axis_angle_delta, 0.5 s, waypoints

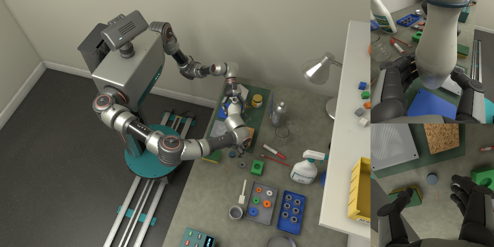R 609 -75 78, 0 1 -100, 100 -9 0, 80, tips 0 -49 145, 23 47 147, 0 48 147, -23 48 147. L 551 104 127, 42 -80 -43, -88 -47 -1, 59, tips 0 42 145, 23 -32 146, 0 -35 146, -23 -34 147. Base. Camera 838 -830 1551, -29 46 -84, 90 42 -9

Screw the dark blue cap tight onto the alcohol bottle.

right position: 0.0 -0.2 -3.0; rotation: -0.99 -0.13 -0.03 0.2; gripper: 6.7; thumb: 0.0 0.5 0.0; index: 0.0 -0.9 0.0; middle: 0.0 -0.9 0.0; ring: 0.0 -0.9 0.0
left position: 0.0 0.0 0.1; gripper: 4.4; thumb: 0.0 -2.4 -0.4; index: 0.0 1.3 -0.2; middle: 0.0 1.3 -0.2; ring: 0.0 1.3 -0.2
base: 0.0 0.0 0.0
